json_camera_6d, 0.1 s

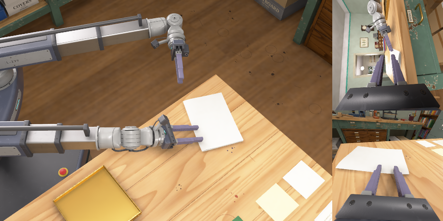R 104 79 1338, 90 -3 43, 28 80 -53, 36. L 52 -116 1406, 9 90 -42, -10 43 90, 20. Camera 1177, -1 -55 -84
{"right": {"position": [0.104, 0.079, 1.338], "rotation": [0.332, -0.599, -0.729, 0.280, 0.801, -0.530], "gripper": 0.036}, "left": {"position": [0.052, -0.116, 1.406], "rotation": [-0.991, 0.039, -0.125, -0.097, 0.426, 0.900], "gripper": 0.020}}

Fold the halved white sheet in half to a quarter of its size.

{"right": {"position": [0.103, 0.081, 1.339], "rotation": [0.338, -0.613, -0.714, 0.330, 0.788, -0.520], "gripper": 0.036}, "left": {"position": [0.033, -0.111, 1.403], "rotation": [-0.965, 0.160, 0.207, 0.254, 0.391, 0.885], "gripper": 0.020}}
